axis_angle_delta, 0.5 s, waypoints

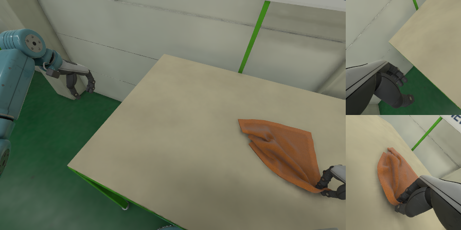R 240 -465 29, 0 0 -100, 99 -11 0, 2, tips 15 35 125, 22 51 126, 4 52 126. L 609 280 127, -17 11 -98, -81 55 20, 34, tips 15 -22 125, 21 -71 126, 4 -72 125. Base. Head -5 52. Camera 143 -6 554, 62 -5 -79, -8 -100 0

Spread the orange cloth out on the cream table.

right position: -0.5 -0.1 0.0; rotation: 0.09 0.99 0.08 0.2; gripper: 4.8; thumb: 0.0 -1.9 -0.1; index: 0.0 2.8 -0.1; middle: 0.0 2.5 0.0
left position: 0.0 0.0 0.0; gripper: 3.5; thumb: -0.1 0.1 0.0; index: 0.0 0.0 0.0; middle: 0.0 -0.1 0.0
base: 0.0 0.0 0.0
head: 0.1 0.0
